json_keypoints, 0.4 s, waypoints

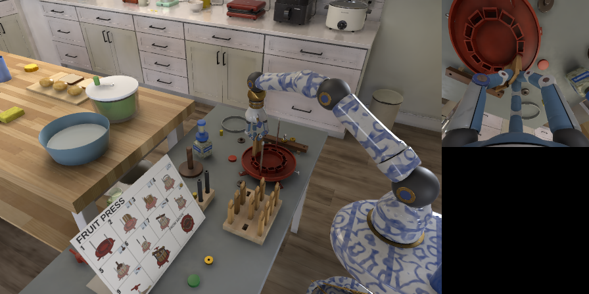R 617 -230 930, -5 1 -100, 100 1 -5, 3, tips 0 -13 146, 6 6 143, -6 6 144. Base. Camera 234 786 1703, 38 -70 -61, -88 -47 -1
{"arm": {"points": [623.5, -231.9, 1050.3, 605.8, -230.6, 931.0, 629.0, -230.4, 929.9], "thumb": [0.0, -12.6, 146.1], "index": [5.9, 5.7, 143.4], "middle": [-5.8, 5.6, 143.7]}, "base": [0.0, 0.0, 0.000]}

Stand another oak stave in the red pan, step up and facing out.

{"arm": {"points": [623.5, -232.0, 1048.9, 603.4, -230.7, 929.8, 631.3, -230.4, 928.4], "thumb": [0.0, -15.9, 146.4], "index": [8.0, 7.2, 143.9], "middle": [-7.0, 6.4, 143.9]}, "base": [-0.1, 0.1, 0.000]}
